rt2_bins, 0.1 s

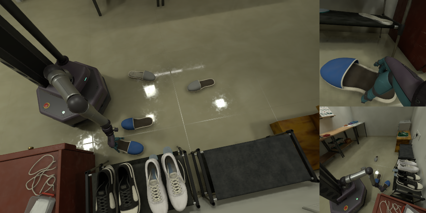R 523 -246 44, 49 6 -87, 13 -99 0, 69, tips 15 -11 123, 15 102 125, 6 44 74, -10 40 66, -21 39 59. Base. Camera 917 -262 1308, -16 33 -93, 93 36 -3

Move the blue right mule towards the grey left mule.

0 129 128 123 128 128 128 73 128 128 128 128 128 128 128 128 128 128 128 128 128 128 128 128 128 128
